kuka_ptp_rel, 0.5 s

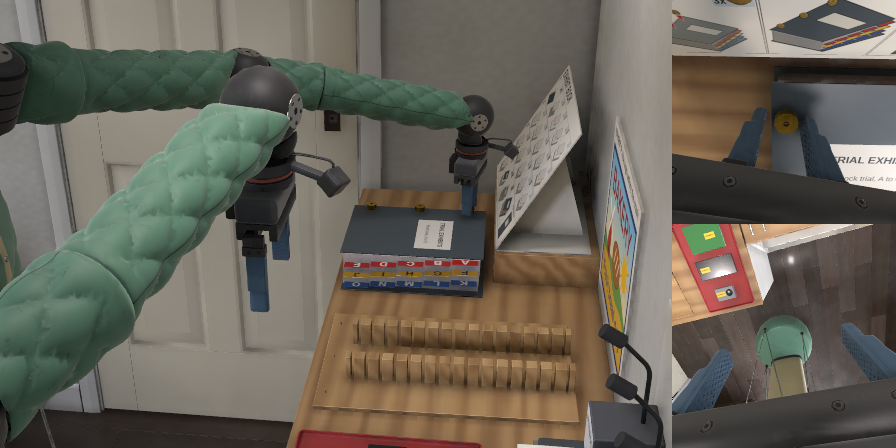R joints 98 48 -82 123 -79 98 -104, 625 -146 488, 0 0 -100, 0 -100 0, 110. L joints 68 56 -80 38 90 -75 -31, 835 865 96, 0 0 -100, -21 -98 0, 36. Torso joints 816. Base. Camera 868 -1155 1081, -14 88 -46, 99 15 -2

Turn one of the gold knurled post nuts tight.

R: PTP_REL {A1 -0.06, A2 -0.01, A3 -0.03, A4 -0.17, A5 -0.04, A6 -0.01, A7 -0.16}
L: PTP_REL {A1 -0.12, A2 -0.22, A3 0.03, A4 -0.27, A5 -0.03, A6 0.08, A7 -0.06}
SET_base({forward -0.1, left 0.0, turn_left -0.06})
